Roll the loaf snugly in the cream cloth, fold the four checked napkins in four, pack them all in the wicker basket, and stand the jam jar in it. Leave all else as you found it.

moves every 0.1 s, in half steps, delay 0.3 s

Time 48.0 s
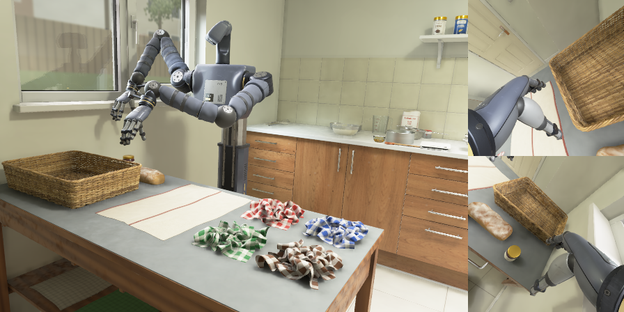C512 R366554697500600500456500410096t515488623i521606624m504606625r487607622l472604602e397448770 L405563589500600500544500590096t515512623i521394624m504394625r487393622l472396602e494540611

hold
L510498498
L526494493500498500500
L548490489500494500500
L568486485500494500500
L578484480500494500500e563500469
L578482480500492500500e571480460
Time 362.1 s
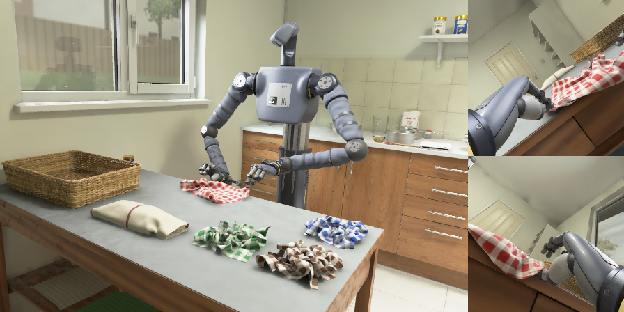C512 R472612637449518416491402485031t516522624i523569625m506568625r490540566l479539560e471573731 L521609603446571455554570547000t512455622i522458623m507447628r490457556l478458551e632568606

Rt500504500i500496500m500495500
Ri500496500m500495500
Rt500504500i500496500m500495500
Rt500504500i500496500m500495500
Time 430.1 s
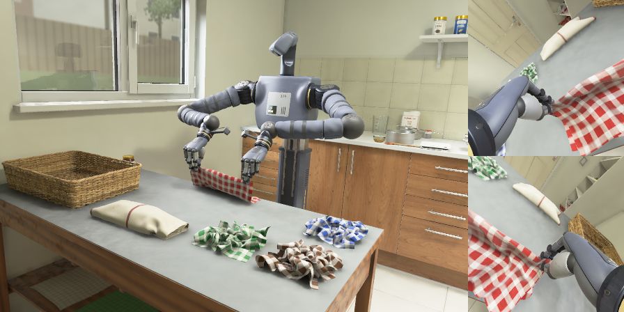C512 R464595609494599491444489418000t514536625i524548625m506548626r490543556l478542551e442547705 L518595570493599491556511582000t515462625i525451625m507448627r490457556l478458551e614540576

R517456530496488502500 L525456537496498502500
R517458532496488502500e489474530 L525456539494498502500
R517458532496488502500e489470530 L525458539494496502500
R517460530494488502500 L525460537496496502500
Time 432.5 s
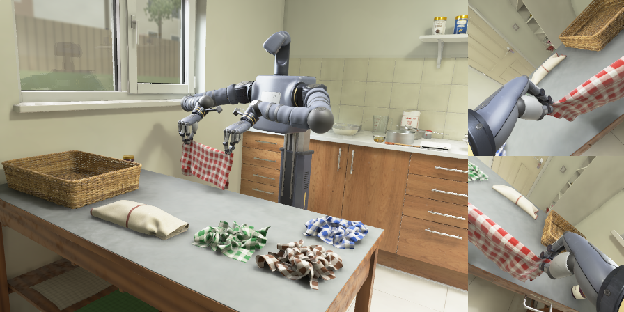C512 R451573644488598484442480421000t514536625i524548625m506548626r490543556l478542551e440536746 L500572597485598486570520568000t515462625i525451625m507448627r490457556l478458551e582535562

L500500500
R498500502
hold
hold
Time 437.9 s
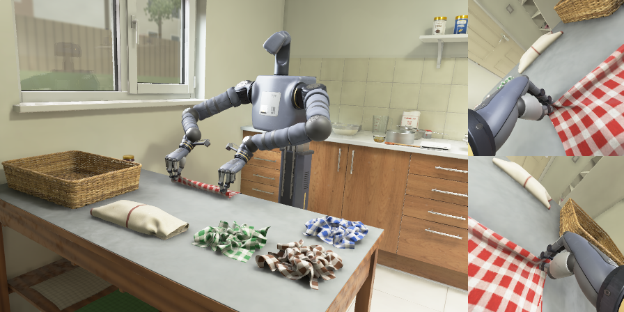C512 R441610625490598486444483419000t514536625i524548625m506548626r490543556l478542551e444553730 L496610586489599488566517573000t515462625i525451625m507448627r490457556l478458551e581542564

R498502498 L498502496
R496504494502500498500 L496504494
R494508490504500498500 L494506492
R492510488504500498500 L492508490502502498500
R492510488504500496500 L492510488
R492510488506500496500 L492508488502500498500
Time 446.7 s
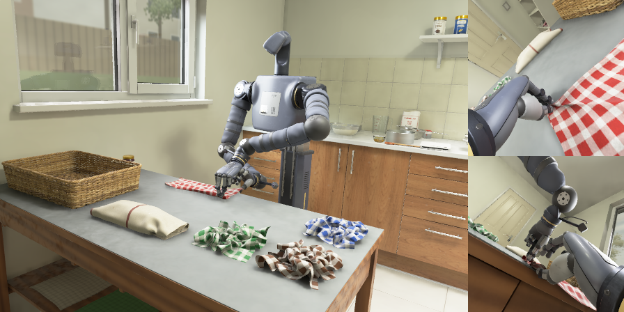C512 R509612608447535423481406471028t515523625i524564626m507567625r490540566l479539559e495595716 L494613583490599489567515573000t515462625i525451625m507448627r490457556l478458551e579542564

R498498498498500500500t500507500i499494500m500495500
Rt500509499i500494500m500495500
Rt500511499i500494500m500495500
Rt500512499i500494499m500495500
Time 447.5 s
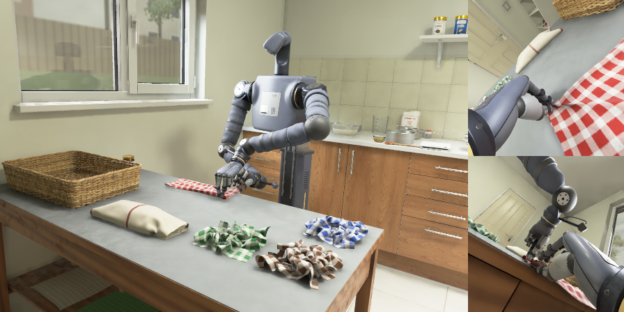C512 R510613608447535423480406471009t514527626i524549625m507554625r490540566l479539559e495595716 L494613583490599489567515573000t515462625i525451625m507448627r490457556l478458551e579542564

Rt501514498
Rt500515498
Rt500516498
Rm500499499
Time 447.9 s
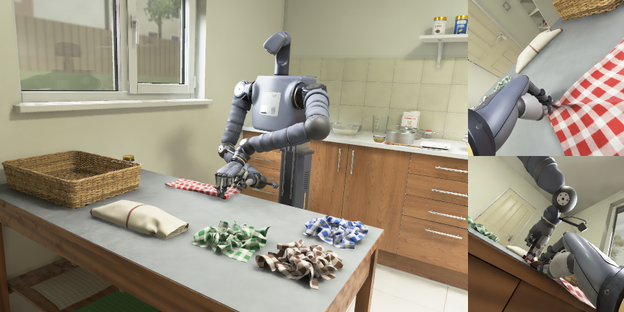C512 R510613609447535423480406471001t515530627i523545624m507548626r490540566l479539559e495595716 L494613583490599489567515573000t515462625i525451625m507448627r490457556l478458551e579542564

Rt502528490i498494497m498492495r500500498l500500499
Rt504544482i495487494m497485491r500500497l500500497
Rt506553474i493484491m498482488r500500497
Rr500500497l501501497
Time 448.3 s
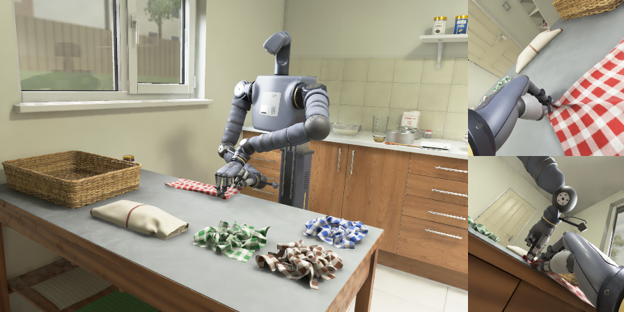C512 R510613609447535423480406471000t514532628i524546624m507548626r490540566l479539559e495595716 L494613583490599489567515573000t515462625i525451625m507448627r490457556l478458551e579542564

Rr500500497
Rr500500497l501501498
Rr500500497l500500498
R500498500l500500498
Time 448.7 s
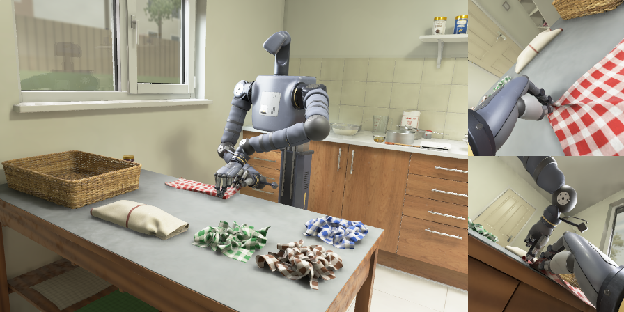C512 R509612608447534423480406472000t514535627i524546624m506547625r490540562l479540556e495595715 L494613583490599489567515573000t515462625i525451625m507448627r490457556l478458551e579542564

R500494502498500498500r500501497l500500498 L500496500
R500488502496500494500l500501498 L500488500502502500500
R500482504494502492500 L498482500
R498478504492502490500t506549475r500501499l500501499 L496478502502502500500
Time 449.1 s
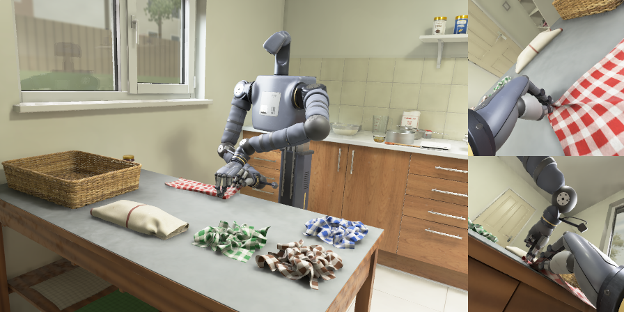C512 R509612608447534422481406472000t514536627i524547624m506547625r490540559l479540554e495595715 L494613583490599489567515573000t515462625i525451625m507448627r490457556l478458551e579542564

R494474508490500488500l500501499e490496504 L492472506502504498500
R488470510488500484500r499501499e486496508 L488468508500506498500
R484468514484500478500r499501499e486498512 L484466512500508500500
R480468516483500474500r499502499 L480462512500510500500
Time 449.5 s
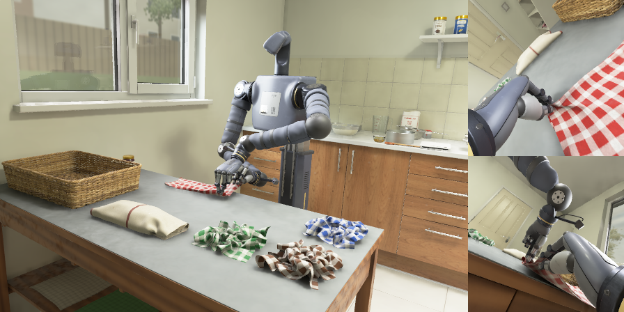C512 R509608609449534421474406477000t514536627i524547624m506547625r490541557l478541551e495595716 L493609583490599491568514572000t515462625i525451625m507448627r490457556l478458551e580540564

R478466516481500474500 L480460512500510500500
R482468514484500478500r500501500 L480464512500508500500e486480498
R484474512488500482500 L486472510500506500500e488480498
R490482508492500488500 L490480508500506500500
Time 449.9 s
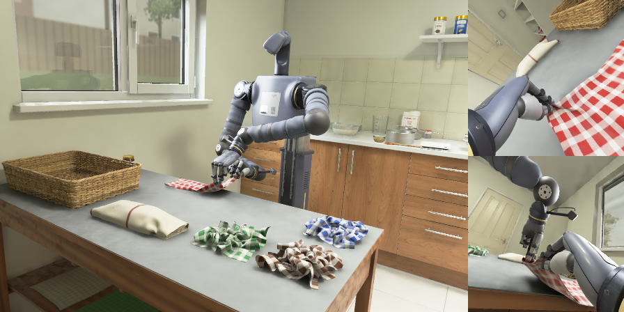C512 R506602611453533418461409486000t515536627i524547624m506547625r490542556l478542551e492595719 L490603585490599491572513568000t515462625i525451625m507448627r490457556l478458551e578536563

R496492504496500494500
hold
hold
R494496506496502496500 L492494504
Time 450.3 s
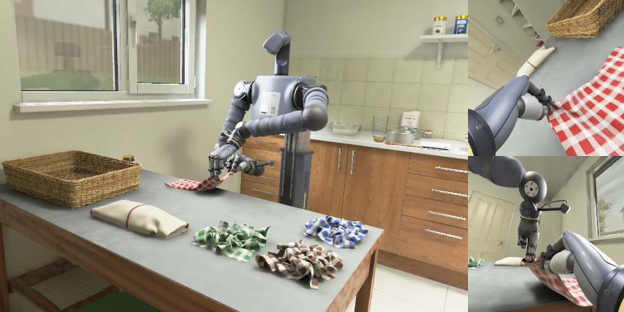C512 R503596614458531414449414495000t515536627i524547625m506547625r490543556l478542551e490594722 L487596588490599492576513564000t515462625i525451625m507448627r490457556l478458551e576533563

R484490512492500490500 L482488510498500500500
R474484521490500484500 L472480517496502498500
R469478525488500480500 L466476523496502496500
R467478529486500478500 L465474525496502496500
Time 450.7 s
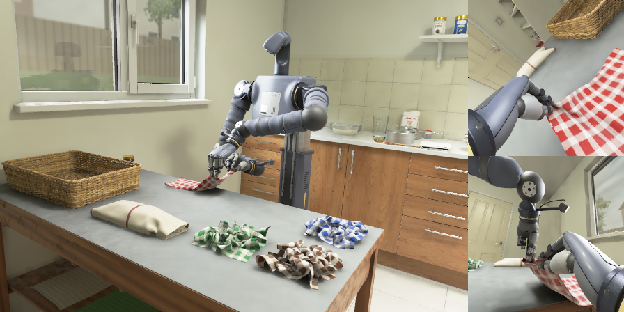C512 R502595614458530414446416497000t515536627i524547625m506547625r490543556l478542551e490594722 L486596588490599492576513564000t515462625i525451625m507448627r490457556l478458551e575532563

R467478529486500478500 L464474523496502498500
R467482527486502478500 L462478523496502498500e452484515
R465484527488504478500 L463482525494502498500
R463490527490506478500 L461488525494504496500
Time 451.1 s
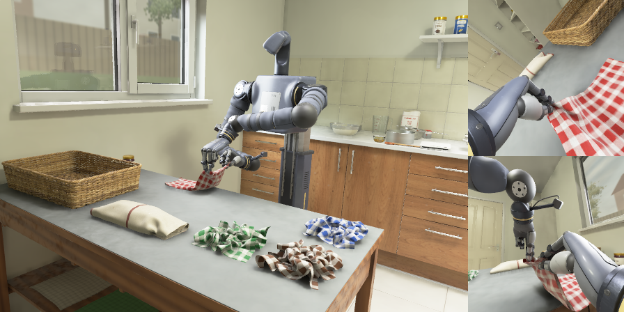C512 R495591620463527411434425504000t515536627i524547625m506547625r490543556l478542551e487593728 L479591593492599489577514562000t515462625i525451625m507448627r490457556l478458551e567531565

R463492527490508478500e488494520 L461492525494504496500
R463494527490510478500 L461494525494504496500
R465494527492508478500 L461496525494504496500
R463500527492508478500 L461500525494504496500
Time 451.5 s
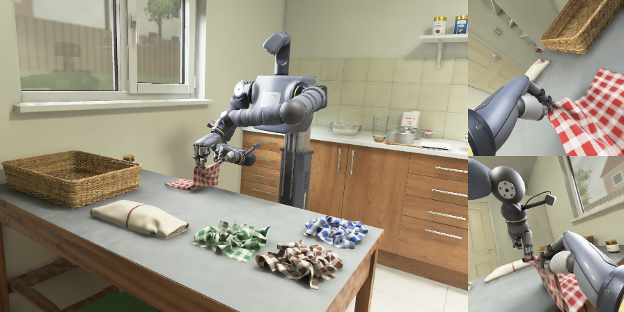C512 R488588625465525410423437513000t515536627i524547625m506547625r490543556l478542551e485592734 L470587598494599485579514560000t515462625i525451625m507448627r490457556l478458551e557529569

R463506527492508478500 L461504525492502496500
R463512529494508478500 L461512525492502494500e453498535
R463516529494508478500 L461518525492502494500
R461518529494508478500 L461518525492502496500
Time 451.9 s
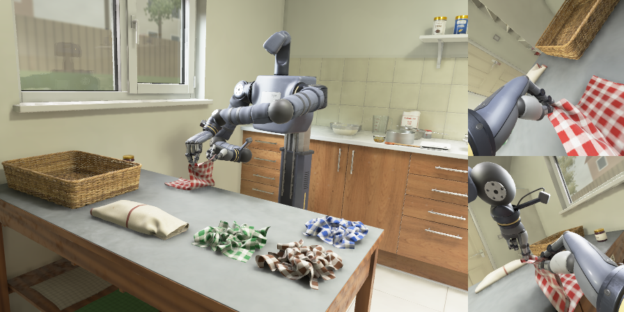C512 R479587631463525410415451522000t515536627i524547625m506547625r490543556l478542551e483590739 L462587603497598481581514558000t515462625i525451625m507448627r490457556l478458551e547529574

R461520527493506476500e489488526 L461520525492502496500
R465524527494506478500e487486526 L462524523492502496500
R467528525494506478500 L464528521492502496500
R470532523494504480500 L468532519492504496500
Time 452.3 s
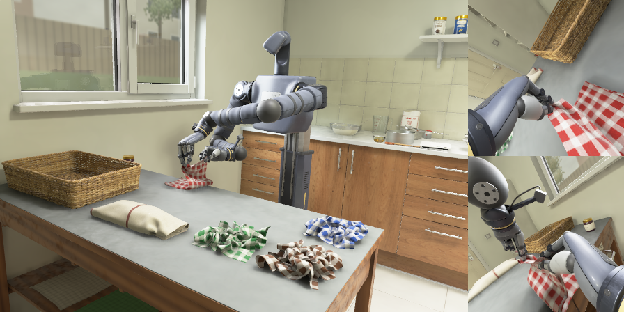C512 R471591636462526411410467528000t515536627i524547625m506547625r490543556l478542551e482589744 L454590609500597475582514556000t515462625i525451625m507448627r490457556l478458551e536530583

R472536521494502480500 L470534517492504496500
R472536521492502480500 L472536517492502496500e481542542
R474536521492502482500e503494526 L472536515492502496500e485548544
R480530516496502486500e513498524 L478530510492502496500e489538536
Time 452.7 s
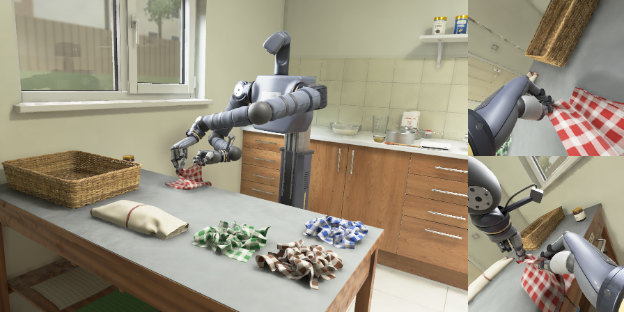C512 R464597641464527411407483533000t515536627i524547625m506547625r490543556l478542551e480586750 L446596614504595470583514554000t515462625i525451625m507448627r490457556l478458551e529533592

R486522512498502490500e514500518 L484520506e493526528
R494512508498500494500e508500512 L494512502496500500500
R500506504500500498500
hold
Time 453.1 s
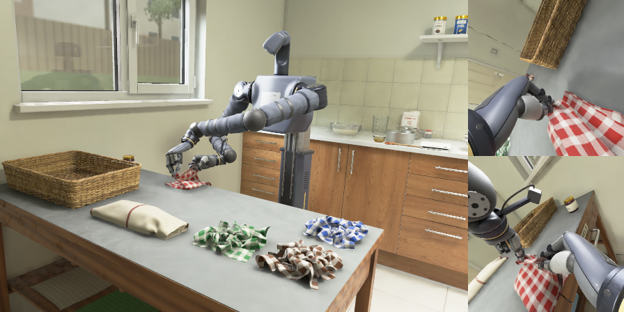C512 R458604644466527410406496535000t515536627i524547625m506547625r490543556l478542551e480585754 L441603617507593465584513552000t515462625i525451625m507448627r490457556l478458551e525541601

hold
hold
R512492496502498502500e514506500 L508490490502500502500e512508484
R522480490504498506500e528516497 L520480484e523516471
R532468481504498510500e528518487 L531470475504500502500e535522459
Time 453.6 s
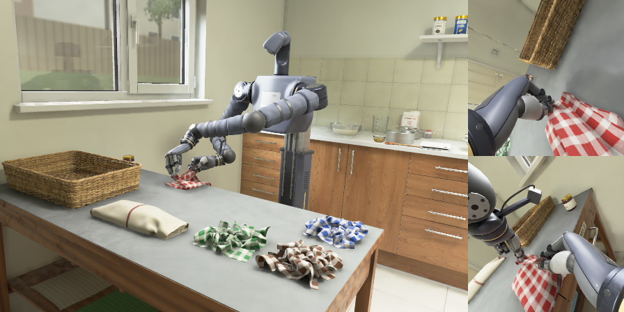C512 R458605645466526410406498535000t515536627i524547625m506547625r490543556l478542551e481585755 L441604617507593464584514552000t515462625i525451625m507448627r490457556l478458551e524543603

R541460475506498514500 L539460469504498504500e541514451
R543456473506496516500 L543456467504498504500
R543456473506496516500 L543456469504498504500
R543460475506496516500 L541458469506498504500
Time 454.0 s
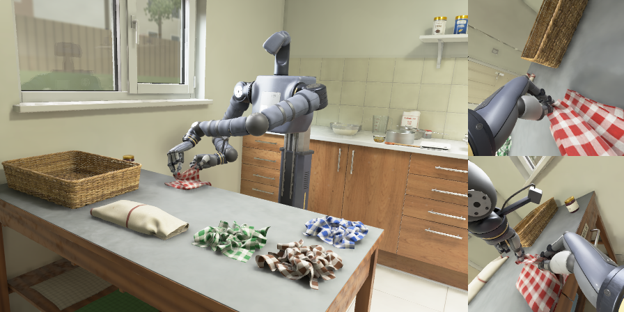C512 R461601643466527410406494534000t515536627i524547625m506547625r490543556l478542551e485587754 L444600615506594466584514552000t515462625i525451625m507448627r490457556l478458551e528545599

R543464473506496514500 L541462469506498504500
R543468473504498514500 L543468469506498506500
R543472473504498514500e513514464 L543472469508498506500
R543476473506496514500 L541474469508498504500
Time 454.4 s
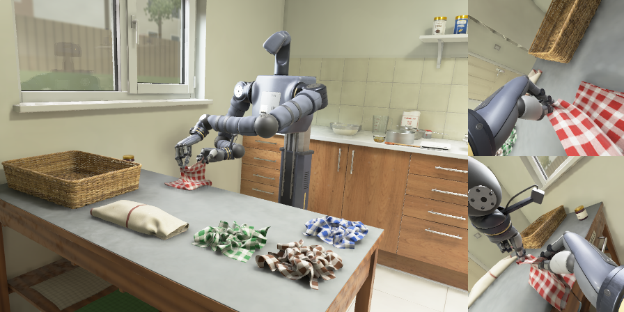C512 R469593638465527410407484532000t515536627i524547625m506547625r490543556l478542551e489591748 L452592610504595469583514554000t515462625i525451625m507448627r490457556l478458551e537544588

R541476473506496514500 L539476469506498504500e543488463
R534480479504498512500 L533480475504498504500e535488471
R526486487504498508500 L524486483
R508498498502498502500 L506498496496498498500
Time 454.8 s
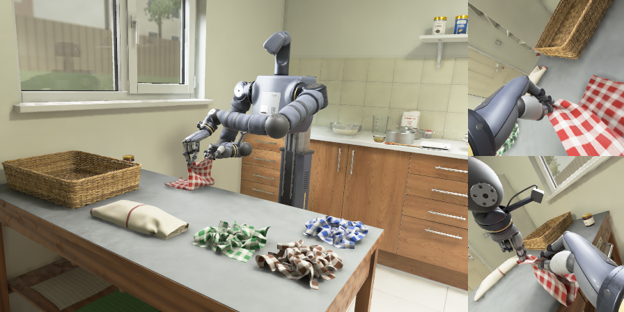C512 R479586631464527411408472529000t515537627i524547625m506547625r490543556l478542551e492594740 L462585604501597475582514556000t515462625i525451625m507448627r490457556l478458551e546543579

R492512506500500498500 L490510506492500494500
R478524516498502494500 L476522515490500494500
R472530521496502490500 L470530519490500494500
R470534523496502488500 L468534521490500494500
